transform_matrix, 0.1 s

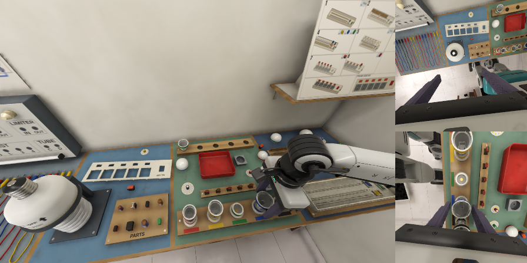R 298 -243 76, 0 0 -100, 100 -10 0, 66. L 268 350 450, 0 0 -100, 0 -100 0, 128. Base. Head -6 43. Camera 153 -8 550, 73 -7 -68, -10 -99 0
right matrix: 0.095 0.995 0.000 0.298 0.995 -0.095 0.000 -0.243 0.000 0.000 -1.000 0.076; gripper: 0.066
left matrix: 1.000 0.001 0.001 0.268 0.001 -1.000 0.000 0.350 0.001 0.000 -1.000 0.450; gripper: 0.128
base: 0.000 0.000 0.000
head: -0.100 0.751

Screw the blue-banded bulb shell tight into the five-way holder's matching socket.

right matrix: 0.096 0.995 -0.001 0.298 0.995 -0.096 0.001 -0.243 0.000 -0.001 -1.000 0.076
